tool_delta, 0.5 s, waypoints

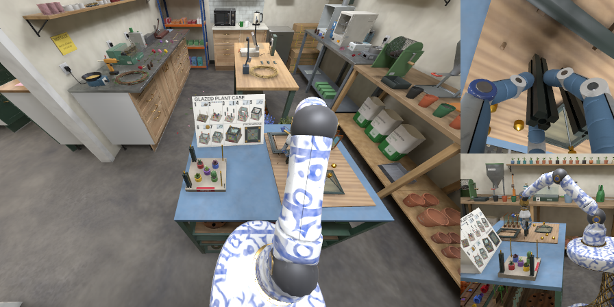R 323 622 537, 5 100 -1, 100 -5 2, 16, tips 0 -12 146, 15 8 146, -16 8 146. Base. Head 0 49. Camera 1605, 0 75 66, 100 0 0

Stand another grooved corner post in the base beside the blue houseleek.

R500463441500500501485t500507496i487494494m513495493 B500500500 E499500
